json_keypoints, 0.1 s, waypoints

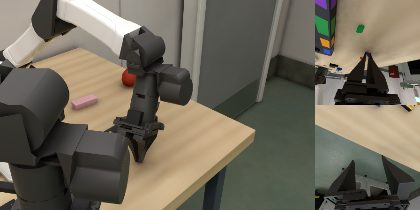R 397 -295 972, -3 2 -100, -5 100 2, 75. L 490 47 864, -12 -48 -87, 97 -23 0, 8. Camera 604 -558 1400, -11 84 -54, 99 14 2
{"right": {"points": [400.6, -296.9, 1092.0, 399.4, -342.4, 971.2, 395.1, -247.5, 972.9]}, "left": {"points": [504.1, 104.1, 968.0, 503.7, 43.4, 863.6, 476.4, 49.9, 863.7]}}

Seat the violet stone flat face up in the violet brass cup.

{"right": {"points": [400.4, -297.1, 1091.8, 399.1, -342.5, 971.0, 394.8, -247.6, 972.7]}, "left": {"points": [502.4, 103.2, 968.8, 506.0, 42.9, 863.5, 470.2, 51.1, 864.0]}}
